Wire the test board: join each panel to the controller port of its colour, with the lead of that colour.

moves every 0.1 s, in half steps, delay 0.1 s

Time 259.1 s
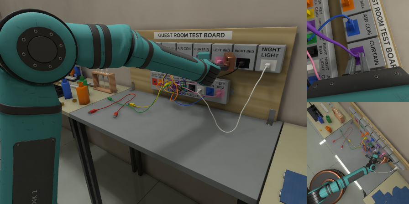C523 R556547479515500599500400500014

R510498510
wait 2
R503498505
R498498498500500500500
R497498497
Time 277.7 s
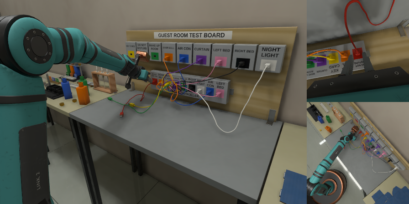C523 R489582517546558567417501556027

R440510436479460512509
R440510436477460511500
R438512435475458511500
R437510433476458509500
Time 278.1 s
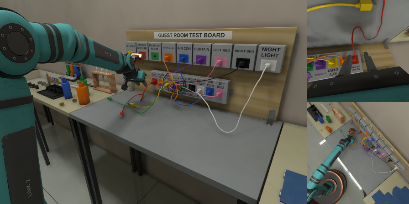C523 R480584506528568568407501537036

R435510430478456507500
R436506427485454505500
R435502424491452502500
R437496425500452502500
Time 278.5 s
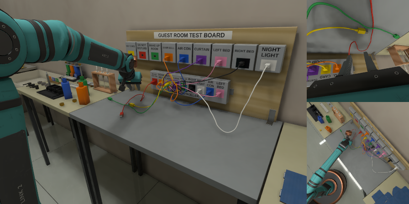C523 R469586494507577563401500511036

R438496429506454501500
R454506447512454503500
R474520470516456503500
R500534502518456504500
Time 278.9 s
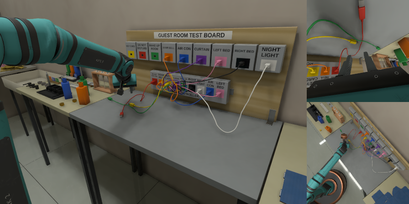C523 R460586484492576565401500488036

R518542529518456504500
R531540544515456505500
R533536546511460505500
R529526537507468504500
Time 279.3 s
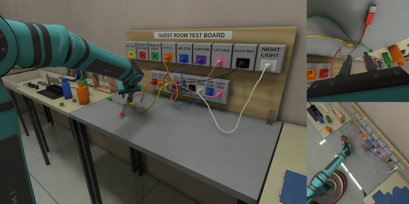C523 R461593487474569567407500464036

R519518525504478501500
R512508513502486500500
R505504505
hold
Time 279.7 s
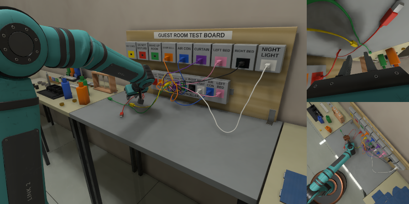C523 R465597492463567564413500451036

R500498500
hold
hold
hold
R497508505505492503489
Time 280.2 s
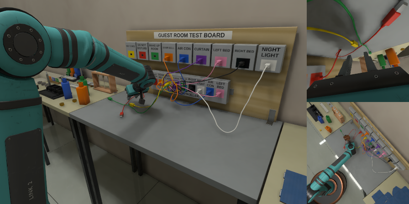C523 R466597493462567564414500449036

R495520515509486506500
R492536527514476509500
R489544532516472512500
R490546526516474512500
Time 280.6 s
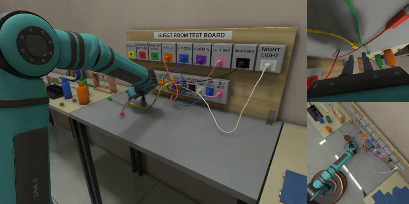C523 R465601496455562564418500442025

R492544519512480509500
R494536509
R497526503
R498516500
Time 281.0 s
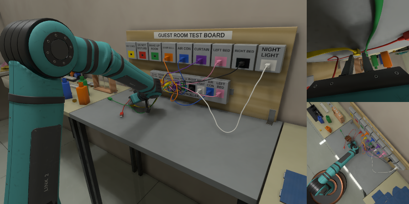C523 R464608499445556562425500434025

R498508498
R498502498
hold
R498500498500500500475
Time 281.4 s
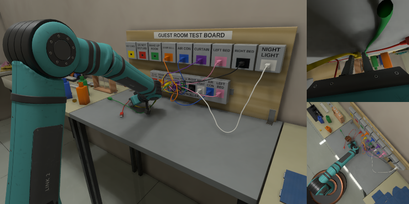C523 R464610499445556562425500434025

hold
hold
hold
hold
